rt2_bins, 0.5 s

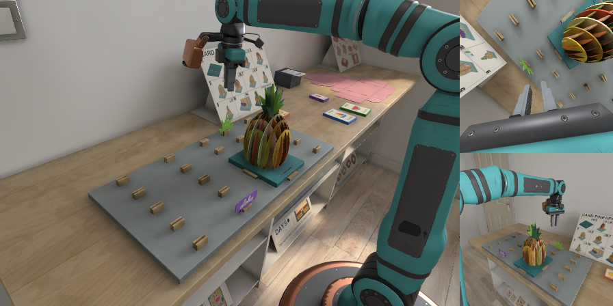R 657 165 216, 0 0 -100, -99 14 0, 20. Camera -91 628 520, 71 -46 -53, -51 -86 6

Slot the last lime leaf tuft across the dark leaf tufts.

0 142 129 81 127 129 192 209
